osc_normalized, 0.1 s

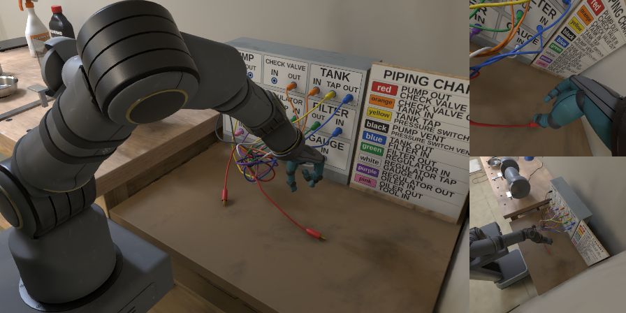R 466 -186 111, 5 6 -100, 82 -57 1, 17, tips 13 19 105, 13 60 105, 5 36 62. Base. Camera -119 -444 550, 69 51 -51, 59 -81 -1

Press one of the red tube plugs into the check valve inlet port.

[-0.015, -0.045, -0.035, -0.025, -0.009, 0.062, 0.60, 0.000, 0.000, 0.000, 0.000, 0.000, 0.000, 0.000, 0.000, 0.000, 0.000, 0.000, 0.000]
